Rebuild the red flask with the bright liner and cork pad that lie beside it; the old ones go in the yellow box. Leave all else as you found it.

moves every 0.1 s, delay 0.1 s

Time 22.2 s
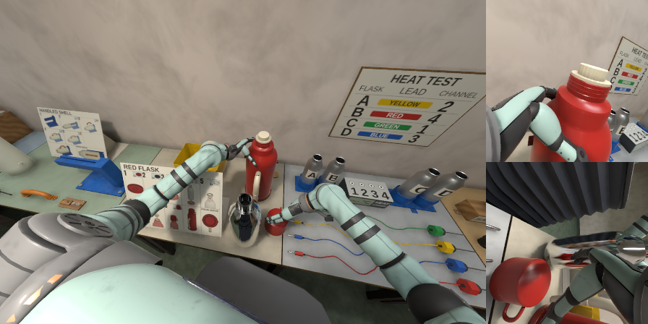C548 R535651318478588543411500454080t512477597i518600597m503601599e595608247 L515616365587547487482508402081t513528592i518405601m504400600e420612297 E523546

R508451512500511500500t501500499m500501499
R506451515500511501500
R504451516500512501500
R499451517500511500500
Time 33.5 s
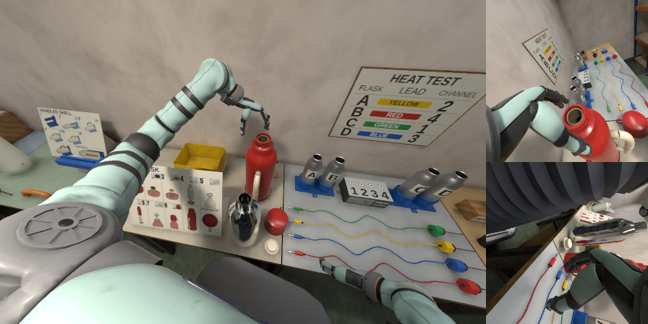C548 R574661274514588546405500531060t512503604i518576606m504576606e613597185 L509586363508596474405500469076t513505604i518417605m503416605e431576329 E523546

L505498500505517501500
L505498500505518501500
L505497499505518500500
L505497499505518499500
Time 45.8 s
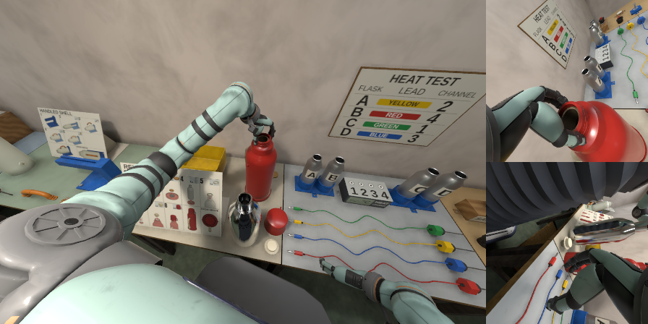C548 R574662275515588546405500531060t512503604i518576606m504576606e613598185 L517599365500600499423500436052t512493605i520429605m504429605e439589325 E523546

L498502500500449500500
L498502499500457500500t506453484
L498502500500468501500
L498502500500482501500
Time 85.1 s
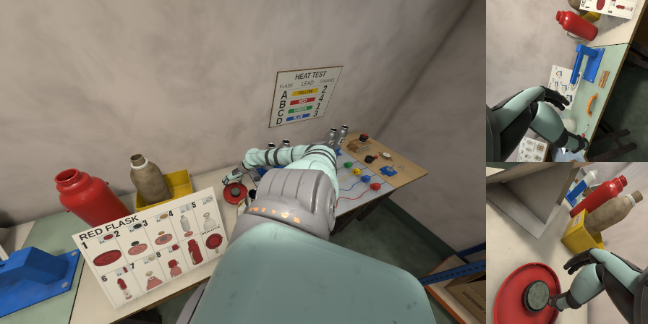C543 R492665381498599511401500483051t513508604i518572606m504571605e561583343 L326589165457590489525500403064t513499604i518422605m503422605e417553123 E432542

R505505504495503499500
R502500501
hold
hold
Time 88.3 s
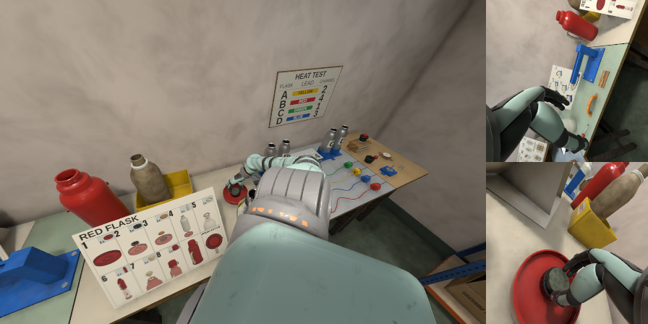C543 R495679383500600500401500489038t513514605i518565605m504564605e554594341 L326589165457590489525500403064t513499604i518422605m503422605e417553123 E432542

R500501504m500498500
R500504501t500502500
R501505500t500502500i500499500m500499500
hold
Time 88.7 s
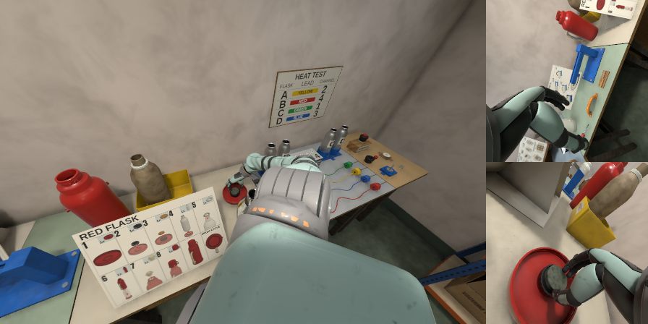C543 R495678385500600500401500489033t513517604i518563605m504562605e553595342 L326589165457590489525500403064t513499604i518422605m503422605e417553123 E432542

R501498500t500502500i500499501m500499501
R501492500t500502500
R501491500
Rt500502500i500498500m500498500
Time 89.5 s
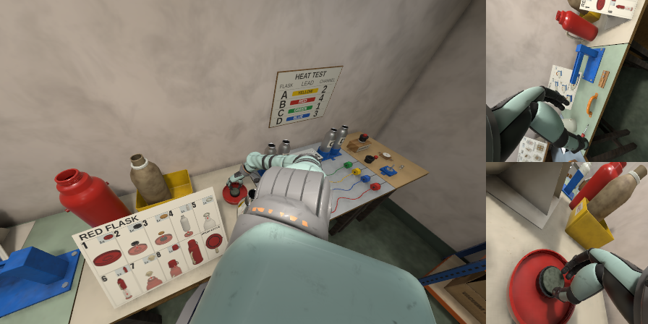C543 R495676385500600500401500489025t513521605i518559605m504558605e554593342 L326589165457590489525500403064t513499604i518422605m503422605e417553123 E432542

Ri500496500m500495500
Rt500495500i500504500m500506500
Rt500488500i500510500m500513500
R501497499t500483500i500516500m500518500
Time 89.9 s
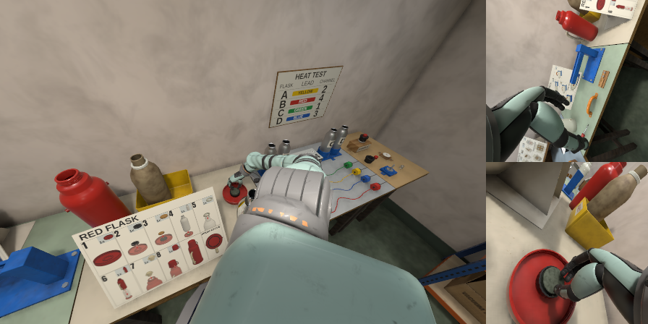C543 R495676385500600500401500489018t513524605i518555605m504553605e554593342 L326589165457590489525500403064t513499604i518422605m503422605e417553123 E432542

hold
R501494500
R501485500
R501479499
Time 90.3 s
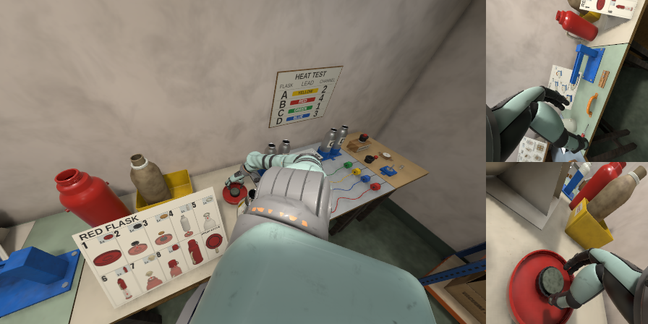C543 R495675385500600500401500489050t513508605i518571605m504571605e555592342 L326589165458590489525500403064t513499604i518422605m503422605e417553123 E432542

R501484496
R502493494
hold
hold
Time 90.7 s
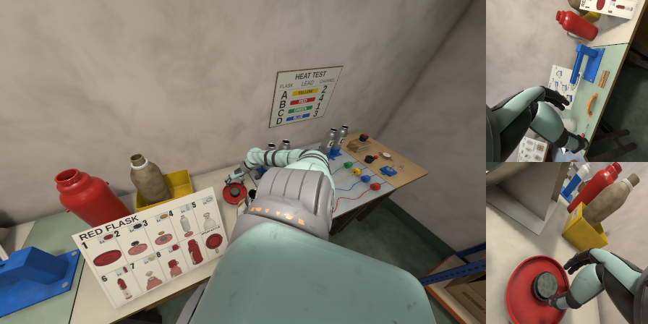C543 R495669384500600500401500489051t513507605i518571605m504571605e558587343 L326589165457590489525500403064t513499604i518422605m503422605e417553123 E432542

R500500499
R499510498
R498519497
R499518498
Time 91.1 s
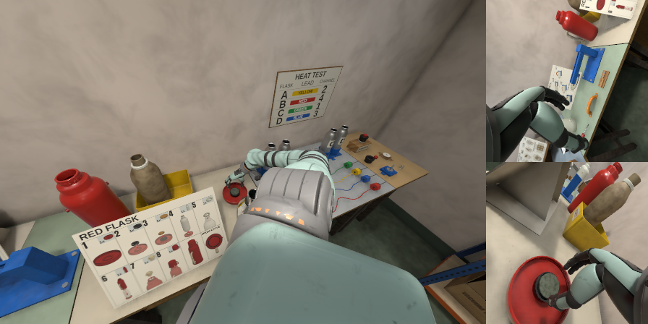C543 R495672383500600500401500489051t513507605i518571605m504571605e557589342 L326589165457590489525500403064t513499604i518422605m503422605e417553123 E432542

R500513499
R500510499
R500507499
R501503499
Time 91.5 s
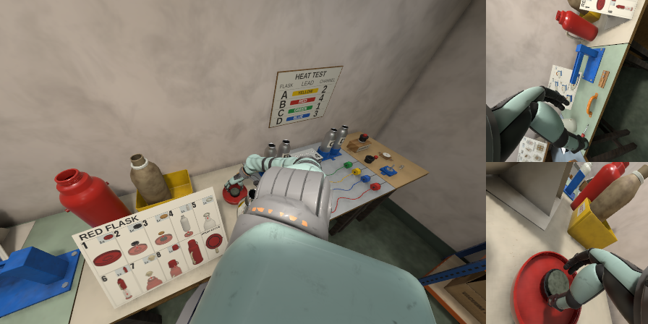C543 R494679383500600499401500489051t513507605i518571605m504571605e554595341 L326589165458590489525500403064t513499604i518422605m503422605e417553123 E432542

R501500500
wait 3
Rt499500500
R501499500
hold
hold
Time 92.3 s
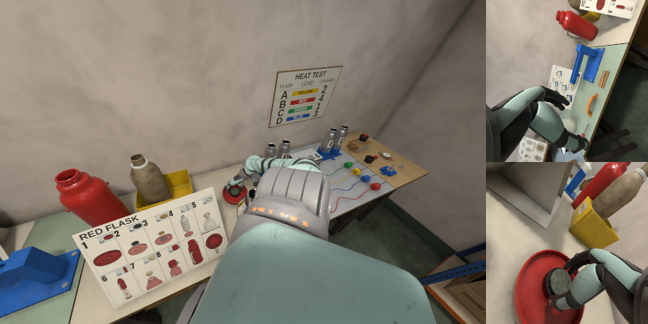C543 R494680383500600500401500489052t512507604i518571605m504571605e553596340 L326589165457590489525500403064t513499604i518422605m503422605e417553123 E432542

Ri500497500m500497500
R501499500i500495500m500495500
Ri500495500m500495500
Ri499500500m500495500
Rt501505500i500499500m499500500
R501499500t501506500i500498500m500501500
Ri500497500m500500499
Rm500498500
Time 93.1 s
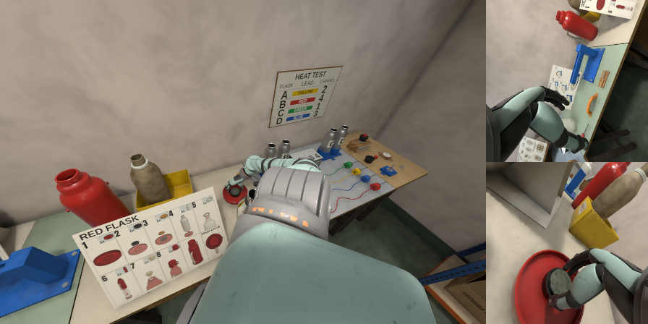C543 R494680383500600500401500489047t513508604i518568605m504568605e553596340 L326589165457590489525500403064t513499604i518422605m503422605e417553123 E432542

Ri500497500m500498500
Rt500505500
Ri500497500m500498500
hold
R501499500
hold
R501499500t500504500i500497500m500498500
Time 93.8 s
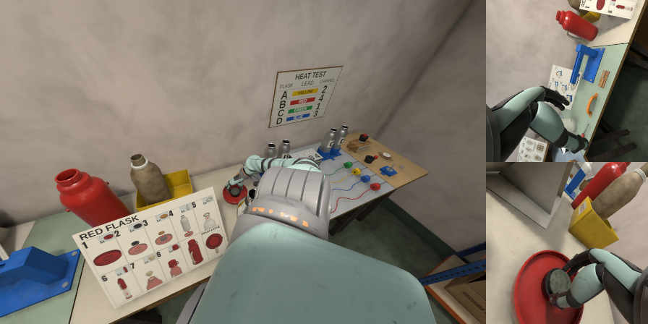C543 R494680383500600500401500489043t513510605i518566605m503566605e553595341 L326589165457590489525500403064t513499604i518422605m503422605e417553123 E432542

hold
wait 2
Rt500505499i500496499m500497499
hold
hold
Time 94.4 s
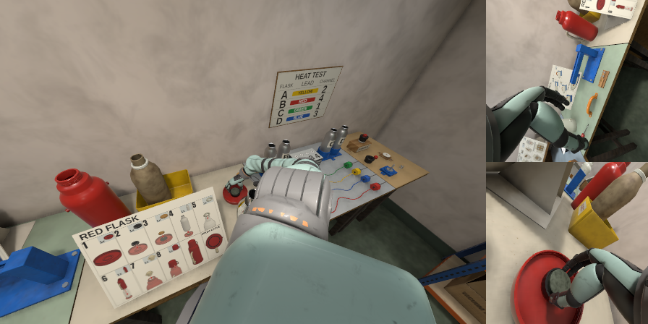C543 R494680383500600500401500489042t513511605i518565605m503566605e553595341 L326589165458590489525500403064t513499604i518422605m503422605e417553123 E432542

R501498500
R501497500
R501495500
R500493500
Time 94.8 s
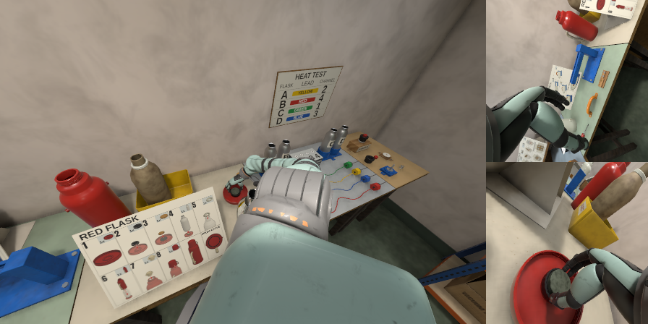C543 R495680383500600500401500489041t512511604i518565605m503565605e554595340 L326589165458590489525500403064t513499604i518422605m503422605e417553123 E432542

R500494502
R500498505
R500501504
R500504501
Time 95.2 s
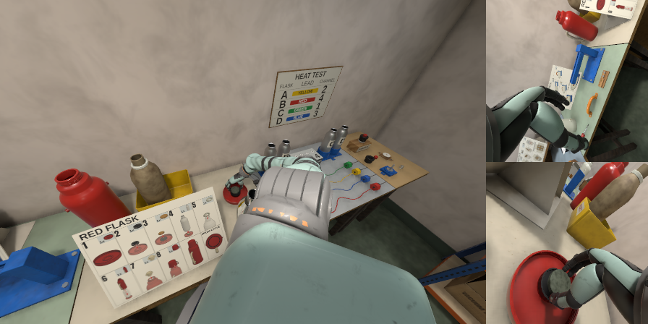C543 R494678384500600500401500489041t512511604i518565605m503564605e553595341 L326589165457590489525500403064t513499604i518422605m503422605e417553123 E432542

R501504500
R501502500
R501495499
R501488499
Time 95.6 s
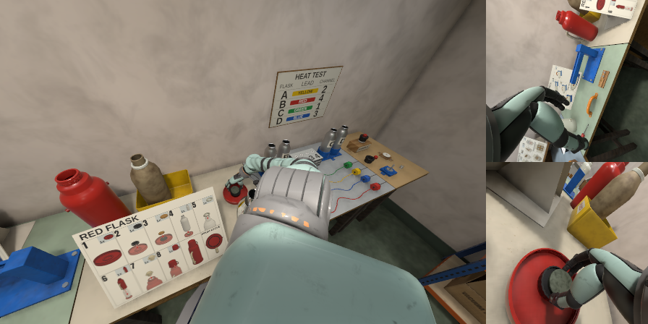C543 R494680385500600500401500489041t513511604i518565605m503564605e552596341 L326589165458590489525500403064t513499604i518422605m503422605e417553123 E432542

R501490500
R501495500
hold
hold
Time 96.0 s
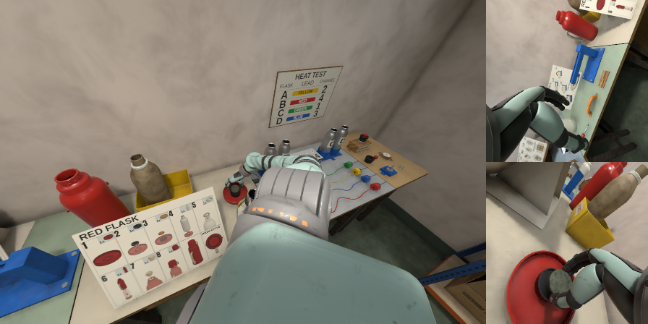C543 R494677384500600500401500489041t512511604i518564605m503564605e554593341 L326589165457590489525500403064t513499604i518422605m503422605e417553123 E432542

hold
hold
R488492499500503499500
R475484498500507497500e495482514
R466478499500510496500e491473519
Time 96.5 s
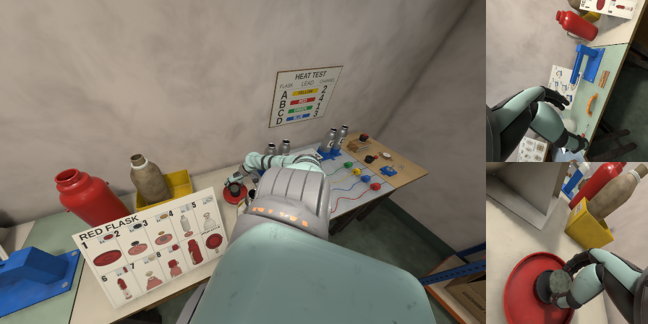C543 R492675384501600500400501491041t512511604i518564605m503564605e554592342 L326589165457590489525500403064t513499604i518422605m503422605e417553123 E432542

R461474499500512497500
R460471500500513497500
R460471500500513496500
R460471500499513496500t501505500m500499500
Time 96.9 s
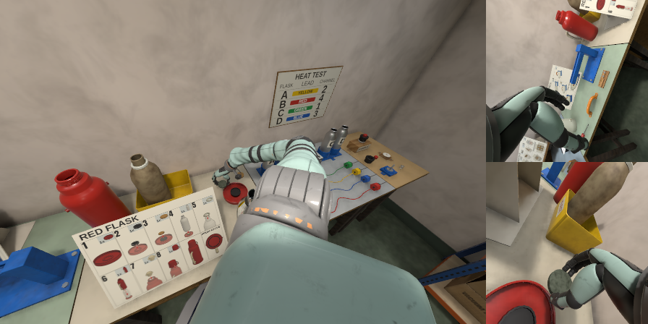C543 R476665384507600500401507509041t512511604i518564605m503564605e547580352 L326589165458590489525500403064t513499604i518422605m503422605e417553123 E432542

R460471500498514496500
R459474498499514496500
R458476496499514497500
R457480492498514497500
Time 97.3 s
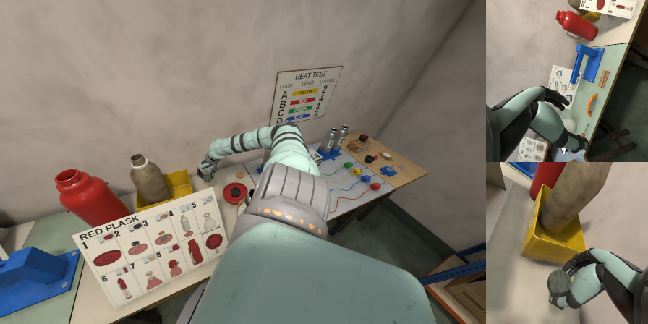C543 R457653384513599496405514529041t513511604i518565605m503565605e535573358 L327589164458590489525500403064t513499604i518422605m503422605e417553123 E432542

R456484489498514496500
R456488485498514496500
R457492483498514497500
R464496484498512497500
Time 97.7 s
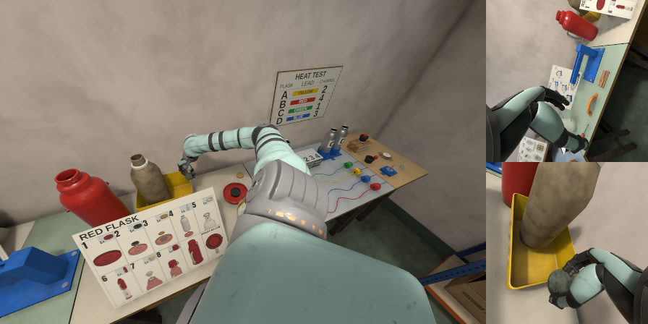C543 R438647380517598490415520548041t513511604i518565605m503565605e519577359 L327589164458590489525500403064t513499604i518422605m503422605e417553123 E432542

R474498486499509498500
R487499492500505499500
R497499497
hold
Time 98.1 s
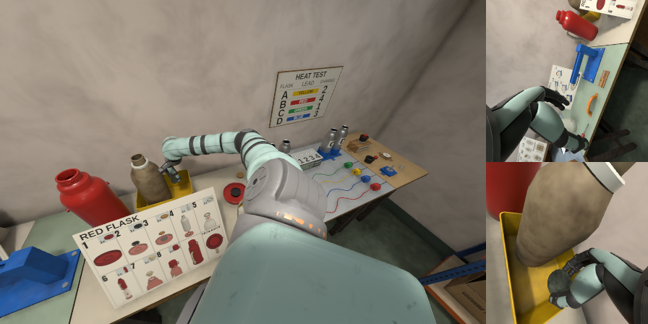C543 R426646374519597485423524559041t513511604i518565605m503565605e508581357 L327589164458590489525500403064t513499604i518422605m503422605e418553123 E432542

hold
R500511500
R498524500
R499530500
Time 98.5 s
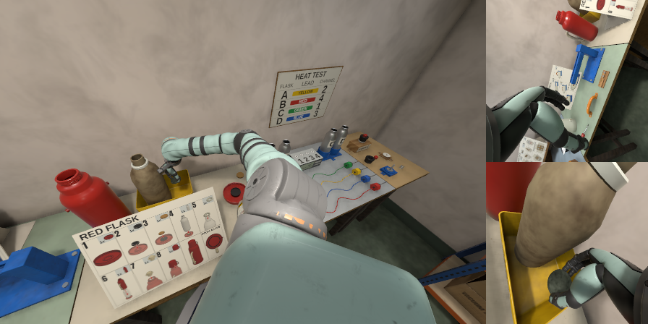C543 R425648374519597485423524559041t513511604i518565605m503565605e506582356 L327588164457590489525500403064t513499604i518422605m503422605e417553123 E432542

R500533500
R501534500
R501532500
R501527499
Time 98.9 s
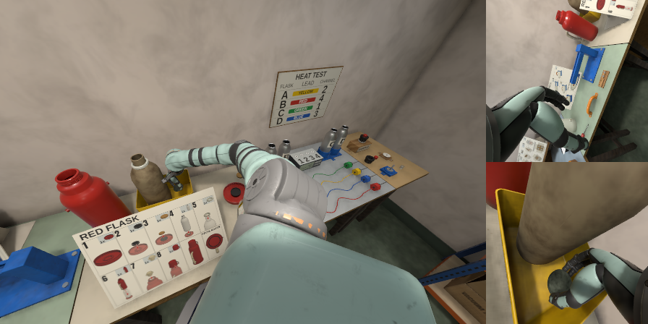C543 R425661374520597485423525559041t513511604i518565605m503565605e503590352 L327589164458590489525500403064t513499604i518422605m503422605e418553123 E432542

R501522499
R501515500
R501510500
hold
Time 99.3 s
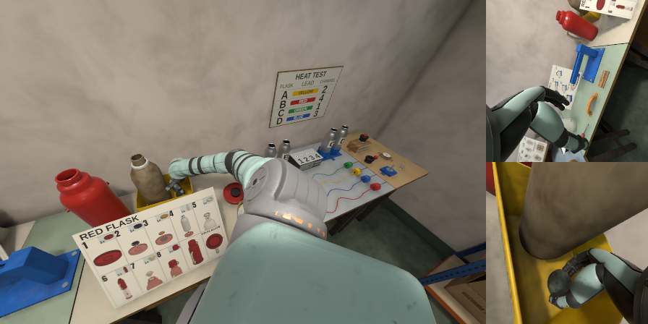C543 R425674374519597485423524559041t513511604i518565605m503565605e499595348 L327589164458590489525500403064t513499604i518422605m503422605e418553123 E432542

hold
hold
Rt500502500i500499500m500499500
R501498500t501500500i500499500m500499500
R501497500t500499500i500501500m500501500
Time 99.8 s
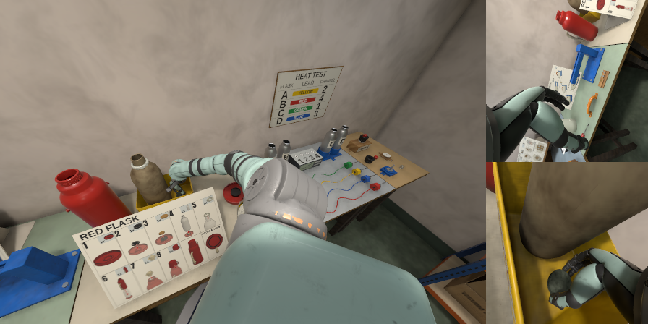C543 R425675374519597486423524559042t513511604i518565605m503565605e499595347 L327589164458590489525500403064t513499604i518422605m503422605e418553123 E432542

R501495500t500498500i500502500m500502500
R501486500t500498500i500503500m500503500
R501475500t500497500i500503500m500504500
R501465499t500492500i500509500m500509500
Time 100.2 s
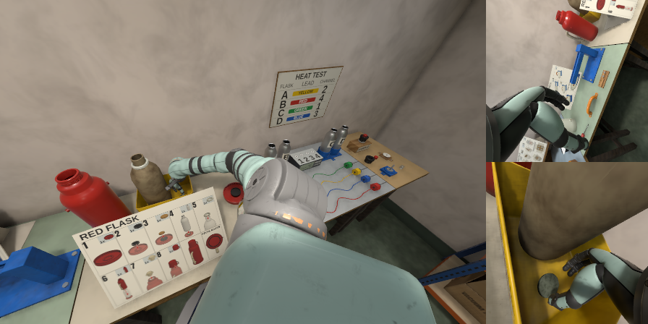C543 R425671374519597486423524559046t513508604i518567605m503567605e500594348 L327589164458590489525500403064t513499604i518422605m503422605e418553123 E432542

R501458499t500494500i500509500m500509500
R502456500
R503458501499502500500
R511466506500505501500
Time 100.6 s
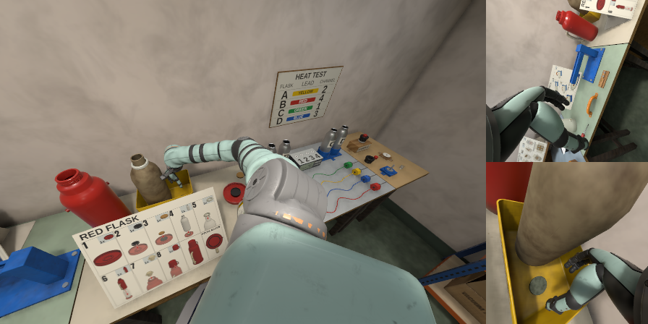C543 R425656374519597486423523559061t513502604i518576605m503576605e505586354 L327589164458590489525500403064t513499604i518422605m503422605e418553123 E432542

R521476512501507502500
R533489518501510502500
R542501523502512502500
R545509526502512502500
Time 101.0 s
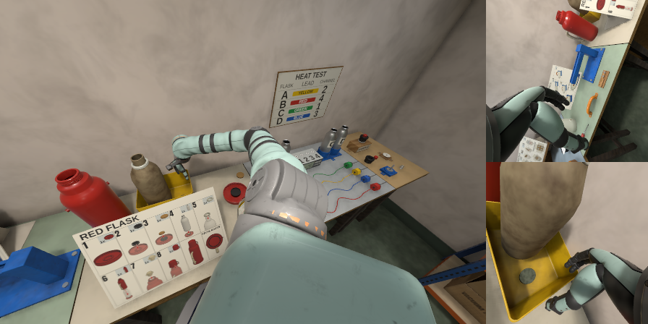C543 R436646381514598486431520570062t513502604i518576605m503577605e515579358 L327589164458590489525500403064t513499604i518422605m503422605e418553123 E432542

R545513526503511502500
R544515524503512502500
R543517523503512502500
R543517524503512502500
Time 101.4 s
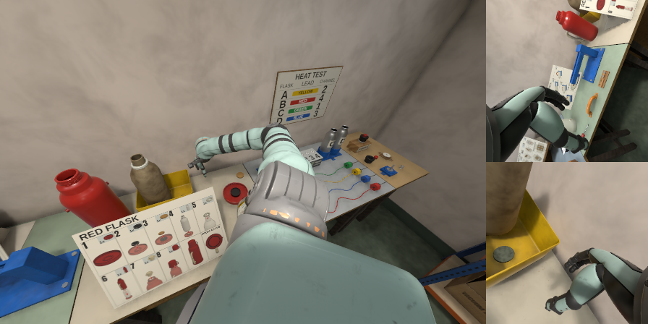C543 R455652392508599488444515582062t513502604i518576605m503577605e529576358 L327589164457590489525500403064t513499604i518422605m503422605e417553123 E432542

R543518524503512502500
R543519524504512502500
R542519523504512501500
R542519523504512501500
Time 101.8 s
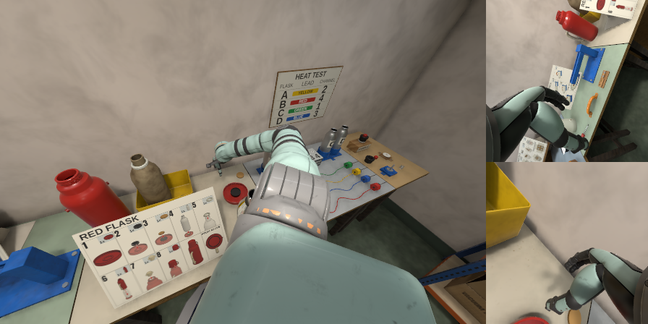C543 R474661403503600492460509591062t513502604i518577605m503577605e538576356 L327589164457590489525500403064t513499604i518422605m503422605e417553123 E432542

R542519523504511501500
R542520523504512501500
R541520522504512501500
R535516519503510500500
